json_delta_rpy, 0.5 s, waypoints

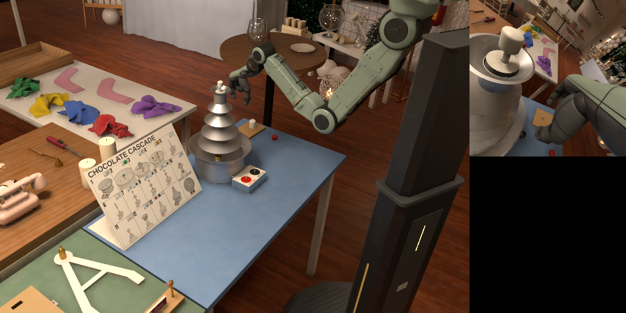R 654 203 299, -1 -6 -100, 98 22 -2, 36, tips 20 18 149, 20 94 150, 8 52 89, -14 49 80. Base. Camera -770 996 1113, 73 -40 -56, -46 -89 3

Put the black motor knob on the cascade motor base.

{"arm": {"position": {"x": 21.5, "y": -53.1, "z": -195.8}, "rotation": {"roll": 3.0, "pitch": -0.4, "yaw": -6.1}, "grip": 0.31, "thumb": {"thumb_x": -0.1, "thumb_y": 0.6, "thumb_z": 0.0}, "index": {"index_x": -0.1, "index_y": 0.3, "index_z": 0.0}, "middle": {"middle_x": 0.0, "middle_y": 0.0, "middle_z": -0.2}, "ring": {"ring_x": 0.0, "ring_y": 0.0, "ring_z": -0.3}}}
